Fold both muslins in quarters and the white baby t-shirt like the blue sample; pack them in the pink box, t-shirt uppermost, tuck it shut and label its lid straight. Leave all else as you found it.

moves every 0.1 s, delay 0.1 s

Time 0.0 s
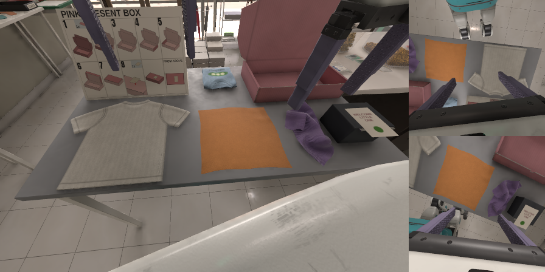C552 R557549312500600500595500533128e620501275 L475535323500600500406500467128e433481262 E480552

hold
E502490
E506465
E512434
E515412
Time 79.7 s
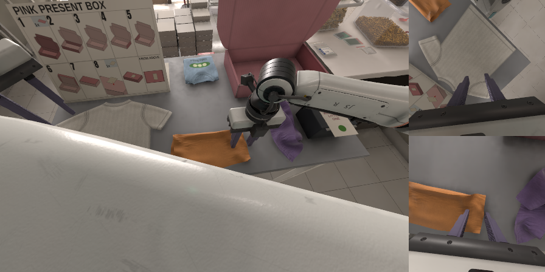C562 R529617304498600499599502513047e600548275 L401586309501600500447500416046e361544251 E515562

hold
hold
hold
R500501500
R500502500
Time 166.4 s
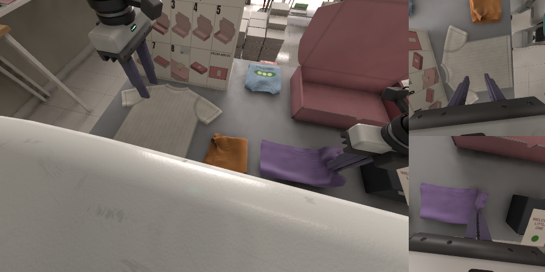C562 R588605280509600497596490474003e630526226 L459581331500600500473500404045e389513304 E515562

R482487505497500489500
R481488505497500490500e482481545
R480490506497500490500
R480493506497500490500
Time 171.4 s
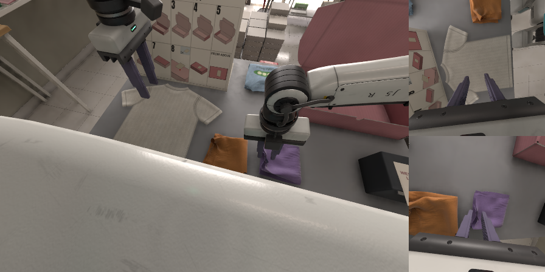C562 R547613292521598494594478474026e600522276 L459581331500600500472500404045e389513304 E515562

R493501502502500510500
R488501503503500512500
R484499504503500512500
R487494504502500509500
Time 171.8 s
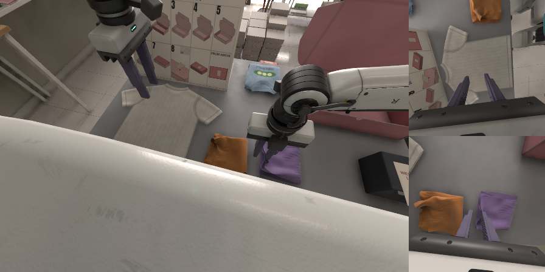C562 R542613293505600498596495473026e607524271 L459581331500600500472500404045e389513304 E515562

R493489502501500505500e505493494
R497480500
R500473500500500500520
R501473500500502500500
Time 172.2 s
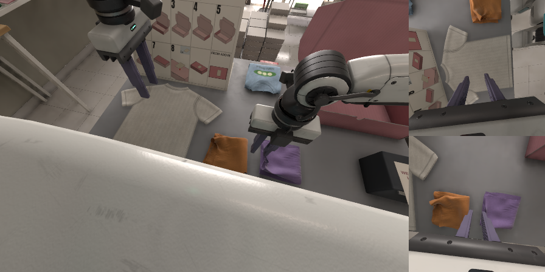C562 R540604294500600500596499473026e608519268 L459580331500600500473500404045e389513303 E515562

R501476499500506500500
R504478498500509500500
R507479497500510500500
R510480496500511500500
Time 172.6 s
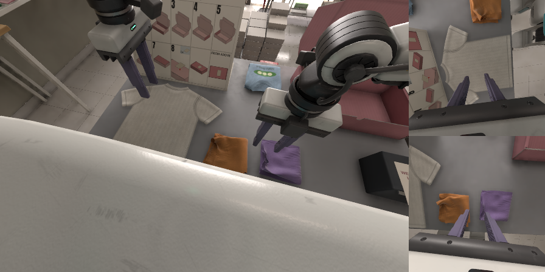C562 R542594293500600500593500462046e610515265 L459580331500600500472500404045e389513303 E515562

R513481494500512500500
R516482493500512500500
R518483492499511500500
R519485491499510500500e511493480
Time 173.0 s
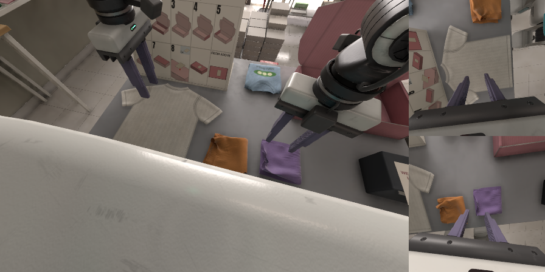C562 R548586290500600500584500446046e616512257 L459580331500600500472500404045e389513303 E515562

R518487492500509499500
R515490494500507499500
R511493495500505500500
R508496496500504500500
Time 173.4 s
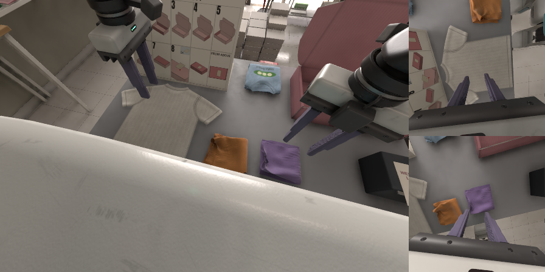C562 R555581287500600500578500437046e620511249 L459581331500600500473500404045e389513303 E515562

R505498498
R502499499499501500500
R501499500
hold
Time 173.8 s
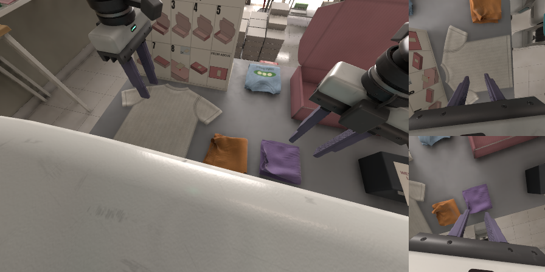C562 R556581286500600499576500435046e621511247 L459581331500600500473500404045e389513303 E515562

hold
hold
B500500503
B500500509
B500500516
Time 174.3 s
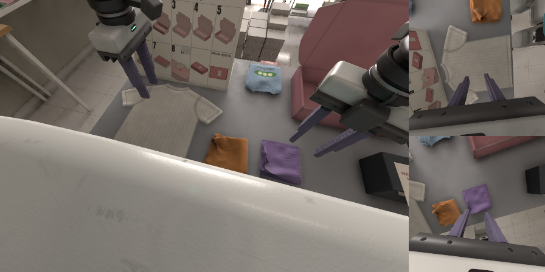C562 R556581286500600499576500435046e621511247 L459581331500600500473500404045e389513304 E515562

B500500522
B500500529
R499500500 B500500535
R499500501 L499500500 B500500540
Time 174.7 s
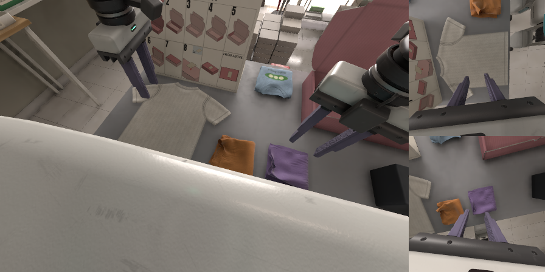C562 R556581286500600499576500435046e620511248 L459581331500600500473500404045e389513303 E515562

B500500545
B500500551
B500500557
B500500561
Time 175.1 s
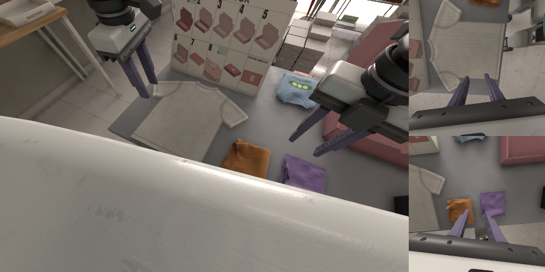C562 R556581286500600499576500435046e620511248 L459581331500600500473500404045e389513303 E515562

B500500565
B500500569
L499500499 B500500572
R499500500 B500500575
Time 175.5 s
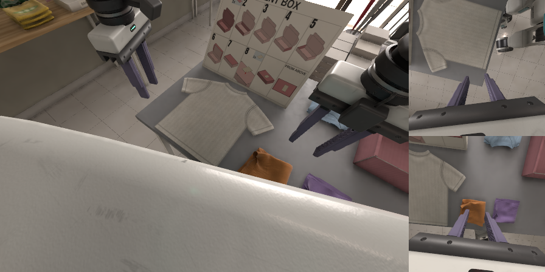C562 R556581286500600499576499435046e620511248 L459581331500600500472500404045e389513303 E515562

B500500578
B500500580
B500500581
B500500582
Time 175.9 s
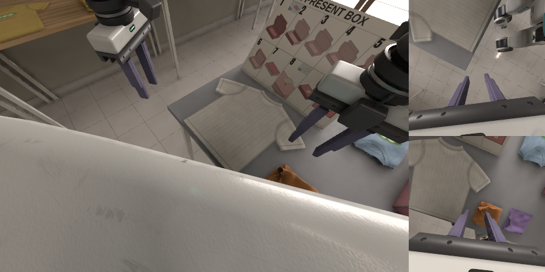C562 R556581286500600499576499435046e620511248 L459581331500600500473500404045e389513303 E515562

B500500583
B500500583
B500500582
B500500581
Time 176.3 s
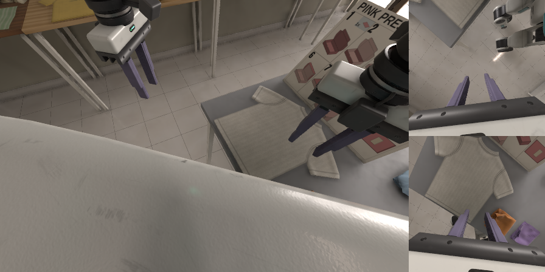C562 R556581286500600499576499435046e620511248 L459581331500600500473500404045e389513303 E515562

B500500580
B500500578
B500500576
B500500573
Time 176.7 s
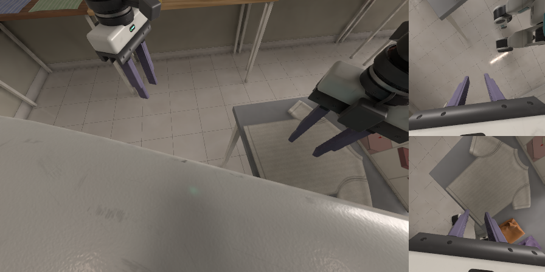C562 R556581286500600499576499435046e620511248 L459581331500600500473500404045e389513303 E515562

B500500569
B500500565
B500500561
B500500556
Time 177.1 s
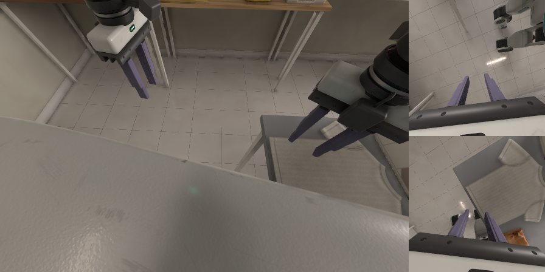C562 R556581286500600499576499435046e620511248 L459581331500600500473500404045e389513303 E515562

B500500551
R501500500 L501500501 B500500546
B500500540
B500500534
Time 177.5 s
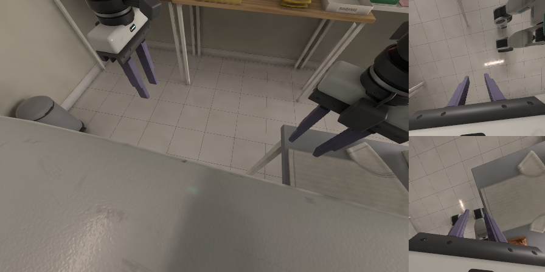C562 R556581286500600499576499435046e620511248 L459581331500600500473500404045e389513303 E515562

B500500529
R500500499 B500500523
B500500516
L501500500 B500500509
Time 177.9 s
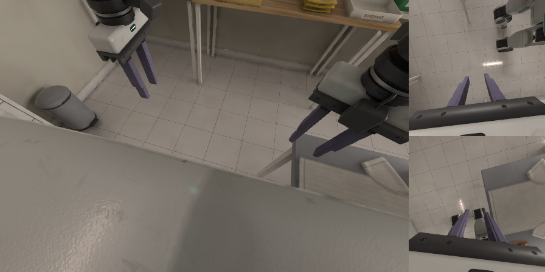C562 R556581286500600499576499435046e621511248 L459581331500600500472500404045e389513303 E515562

R501500500 B501500504
B508500501
B520500500
B533500500
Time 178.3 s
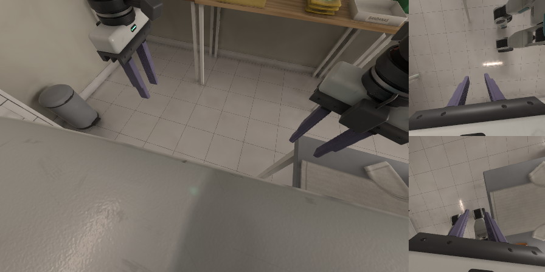C562 R557581286500600500576500435046e621511248 L459580331500600501472501404045e389513304 E515562

R500501502500500500500 B544500500
B553500500
B558500500
B561500501
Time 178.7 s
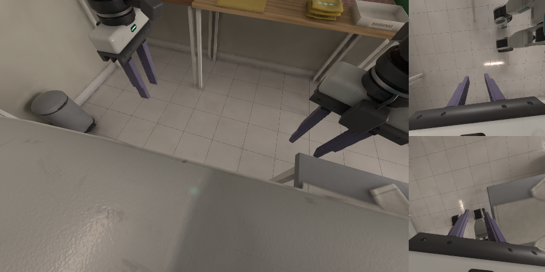C562 R556581286500600500576500435046e621511247 L459581331500600500473500404045e389513304 E515562

B562500501
B559500500
B553500500
B544500501
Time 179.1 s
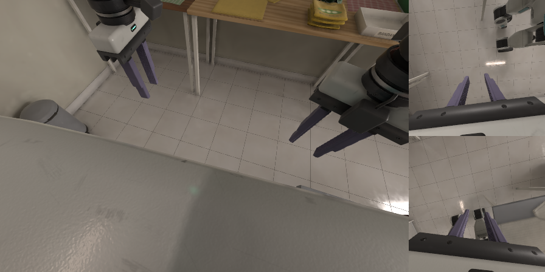C562 R556581286500600500576500435046e620511247 L459581331500600500473500404045e389513303 E515562

B533500501
B521500500
B509500499
B501500497
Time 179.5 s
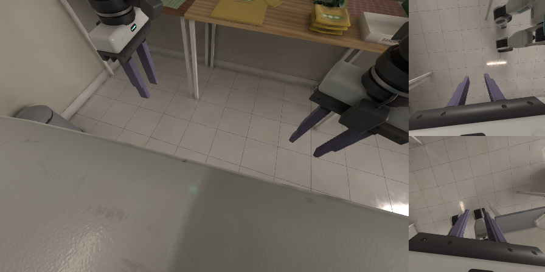C562 R556581286500600499576500435046e620511247 L459581331500600500473500404045e389513303 E515562

B499500492
B500500485
B500500478
L501500500 B500500471
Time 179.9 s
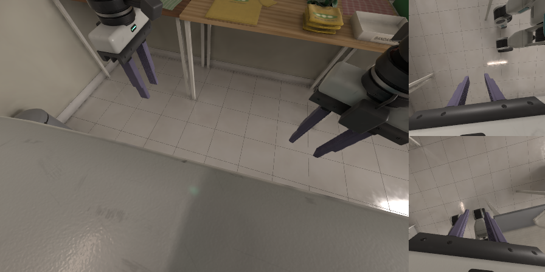C562 R556581286500600500576500435046e621511247 L459581331500600500473500404045e389513303 E515562

B501500465
R501500500 B501500460
B500500454
B500500449
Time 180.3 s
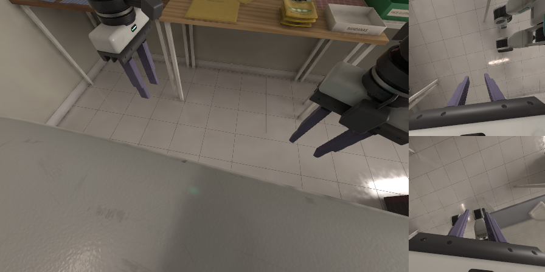C562 R557581286500600500576500435046e621511247 L459581331500600500473500404045e389513303 E515562

L501500500 B500500444
L501500501 B500500439
B500500434
R500500499 B500500430
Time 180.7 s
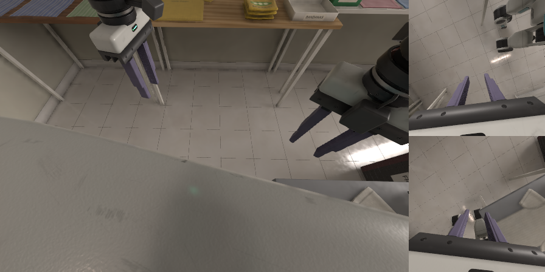C562 R557581286500600500576500435046e621511247 L460581331500600500473500404045e389513304 E515562

B500500427
B500500425
R501500500 B500500422
B500500420
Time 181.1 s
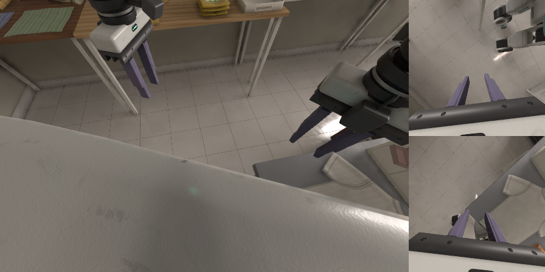C562 R557581286500600500576500435046e621511247 L460581331500600500473500404045e390513304 E515562

B500500418
B500500417
B500500417
B500500417
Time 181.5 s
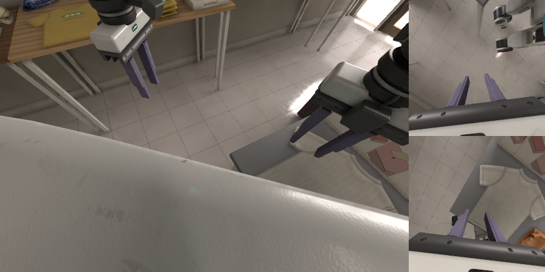C562 R557581286500600500576500435046e621511247 L460581331500600500473500404045e390513304 E515562

B500500418
B500500419
B500500421
B500500423
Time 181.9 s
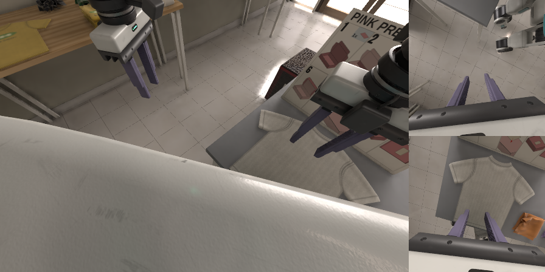C562 R557581286500600500576500435046e621511247 L460581331500600500473500404045e390513304 E515562

B500500426
B500500429
B500500432
B500500436
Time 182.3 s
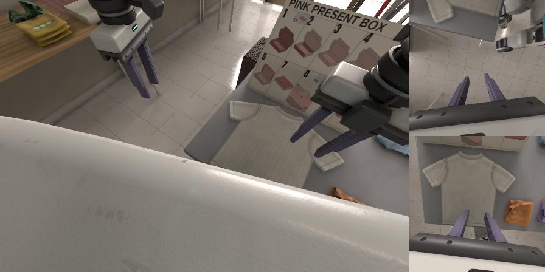C562 R557581286500600500576500435046e621511247 L460581331500600500473500404045e390513304 E515562

B500500441
R499500500 B500500446
B500500451
B500500457
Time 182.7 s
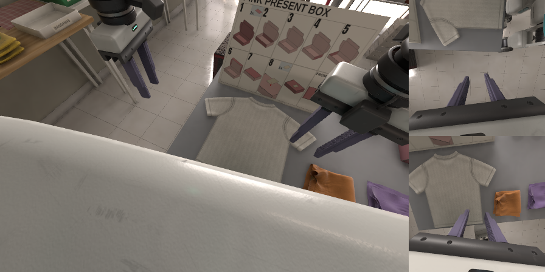C562 R557581286500600500576500435046e621511247 L460581331500600500473500404045e389513304 E515562

B500500462
B500500468
L499500500 B500500475
B500500481
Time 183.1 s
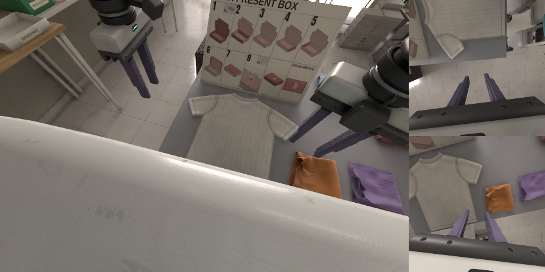C562 R557581286500600500576500435046e621511247 L459581331500600500473500404045e389513304 E515562

B500500488
R499500501 L499500499 B500500494
hold
L500500500
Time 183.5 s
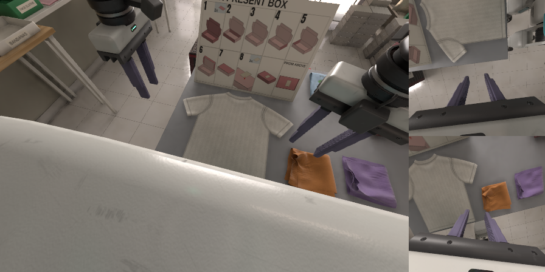C562 R556581286500600500576500435046e621511247 L459581331500600500473500404045e389513303 E515562

hold
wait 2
R500501500 L500501500
R500507500e500507500 L500506500e500507500
R500515500e500515500 L500515500e500515500
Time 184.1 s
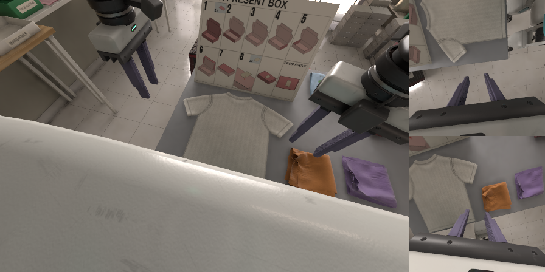C562 R556581286500600500576500435046e621512248 L459581331500600500473500404045e389514304 E515562

R500521500e500520500 L500522500e500520500
R500523500e500522500 L500524500e500522500
R500522500e500522500 L500522500e500522500
R500518500e500520499 L500517500e500520500
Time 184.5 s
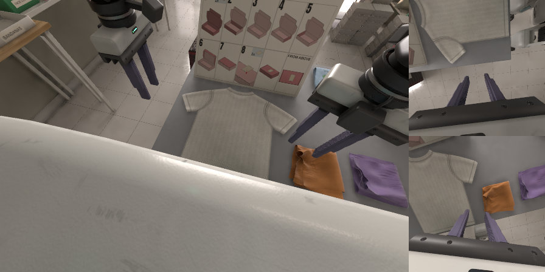C562 R556582286500600500576500435046e621513248 L459582331500600500472500404045e389515304 E515562

R500509500e500512499 L500509500e500513500
R500502500 Le500504500
L500500500
hold
